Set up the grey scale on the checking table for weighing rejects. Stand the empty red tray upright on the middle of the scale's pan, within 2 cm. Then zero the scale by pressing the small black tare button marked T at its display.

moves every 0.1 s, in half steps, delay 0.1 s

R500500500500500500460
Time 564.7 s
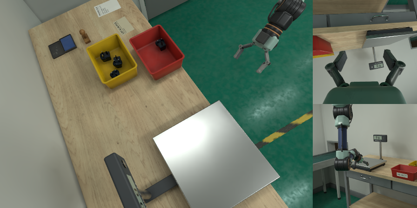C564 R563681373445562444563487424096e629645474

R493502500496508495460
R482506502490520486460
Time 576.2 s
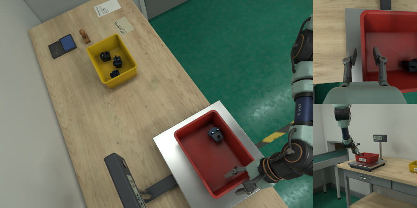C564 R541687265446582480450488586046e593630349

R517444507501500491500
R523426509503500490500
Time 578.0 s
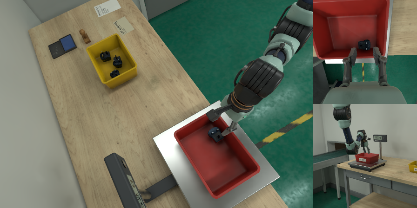C564 R531668308474595484449500586046e588642374

R498526499500500500527
R496552495
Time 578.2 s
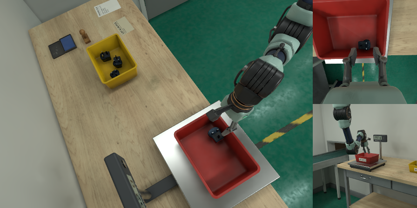C564 R531670308474595484449500586046e588642375

R495568494
R493572490
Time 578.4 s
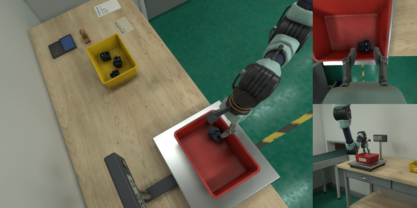C564 R530677307474595485449500586064e589643375

R493570493
R493562495
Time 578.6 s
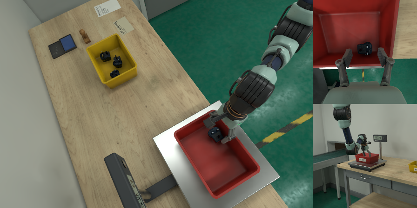C564 R529685306474595485449500586073e589643376

R493556495
R495548497
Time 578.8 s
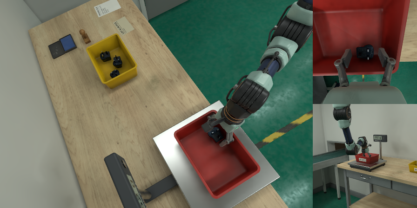C564 R529691306474595485449500586073e589643376

R497528498
hold
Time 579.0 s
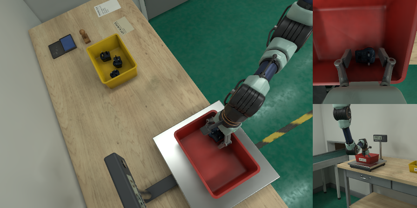C564 R528694305474595485449500586073e589643376

hold
R500500500
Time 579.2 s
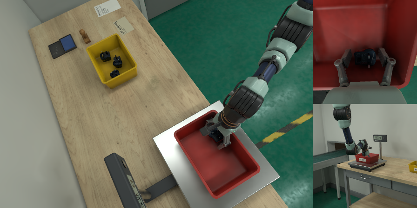C564 R528694306474595484449500586073e589643376

R500500500500500500472
hold
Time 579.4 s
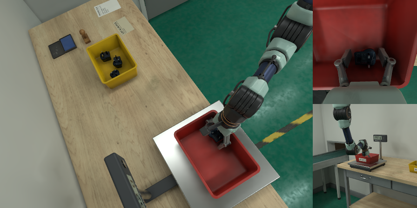C564 R528694306474595484449500586072e589643376

R500500500
hold
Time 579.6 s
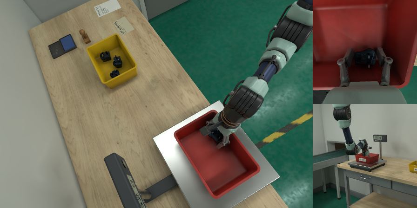C564 R528694305474595484449500586051e589643376

hold
hold
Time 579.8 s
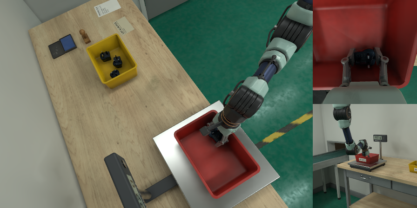C564 R528694305474595484449500586050e589643376

R502500501500500500493
R502500501500500500504
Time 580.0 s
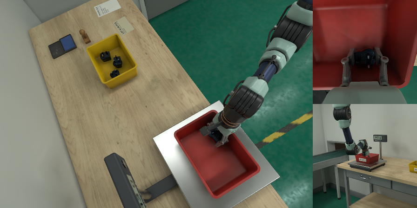C564 R528694306474595484449500586050e589643376

R500500500
hold
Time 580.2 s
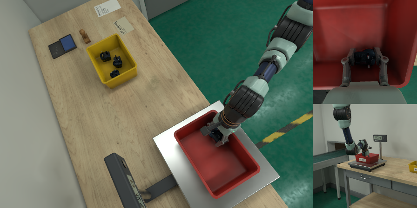C564 R528694306474595484449500586050e589643376

hold
hold
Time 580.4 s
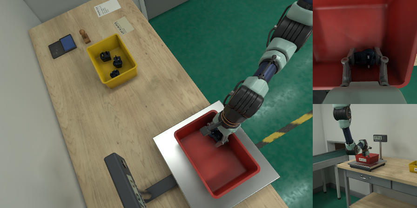C564 R528694306474595484449500586050e589643376

hold
R497476498
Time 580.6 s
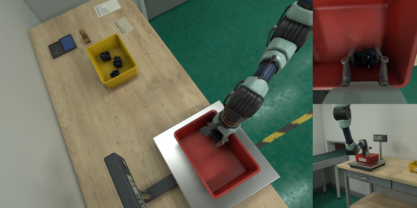C564 R528694306474595484449500586050e589643376

R495448497499500502500
R492418494498500503500
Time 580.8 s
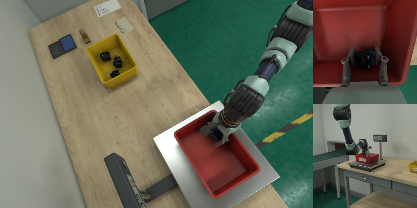C564 R528689305473595484449500586050e589643376

R491404499497500505500
R486398510496500509500
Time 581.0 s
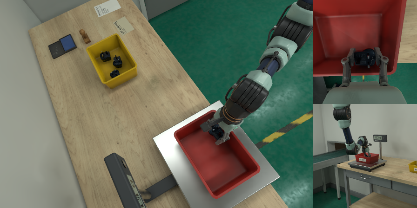C564 R527676305471594482448500586050e588642375

R479408529494500513500
R469440561492500514500
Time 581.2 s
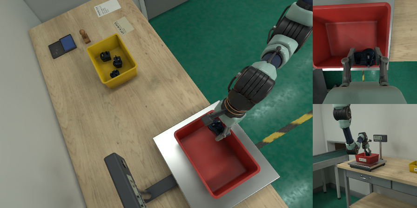C564 R525669308467592480448500586050e588643376

R459476586491500516500
R453496601491500516500
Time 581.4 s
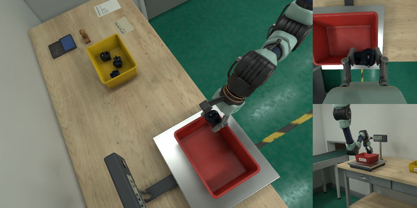C564 R520665319461589476448500585050e590645382

R452502603491502516500
R452508603494502513500
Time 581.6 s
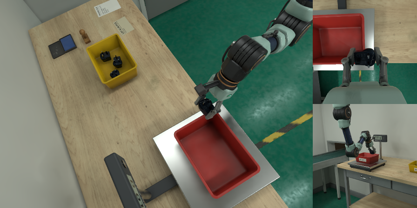C564 R516666327458587474448501586050e593647388

R456514601497502508500
R457520599500502503500
